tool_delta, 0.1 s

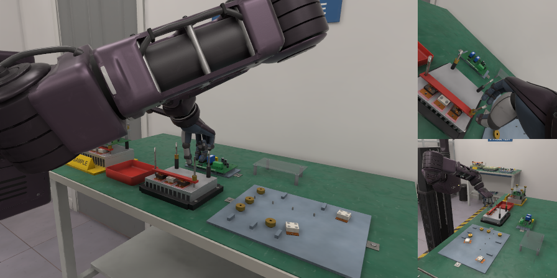R -30 207 632, 0 100 0, 56 0 83, 26, tips 13 20 105, 20 58 105, 6 59 105, -8 34 56, -18 33 50. Base. Camera 324, 1 24 97, 100 -2 0

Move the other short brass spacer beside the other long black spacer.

R500499528500500501501t500499500i500500500m500500500l500500500 B500500500
